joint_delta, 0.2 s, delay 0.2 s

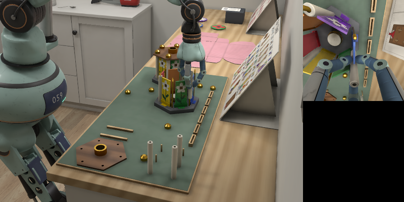R joints -10 37 90 -5 45 44, 539 92 111, 3 -3 -100, 86 -51 4, 8, tips 0 -11 146, 10 6 146, -11 7 146. Torso joints 286. Base. Camera 767 -1017 634, -28 84 -46, 95 32 0

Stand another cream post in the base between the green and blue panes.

R501528506497464503492t500500500i499500500m501500500 B500500500
